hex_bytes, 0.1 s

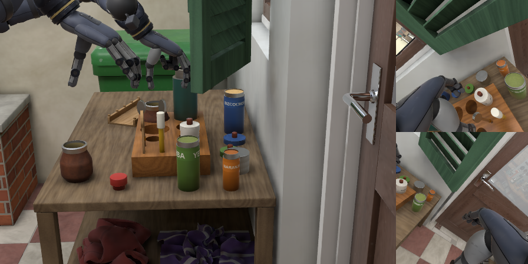R -183 270 1017, 0 100 0, 100 0 3, 96, tips 15 -12 123, 21 106 124, 4 106 125, -13 107 122, -28 104 102. L -81 367 1343, -1 100 0, -99 -1 -17, 67, tips 15 -6 125, 24 -87 125, 6 -88 125, -10 -40 66, -21 -39 60. Base. Camera 1321, -1 35 94, 100 1 0

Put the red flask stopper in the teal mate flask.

8027FC8018008008000008008008008008008008008008008008008008008008008F08FD8438028017BE4BD800800800800800800800800800800800800800800800800800800
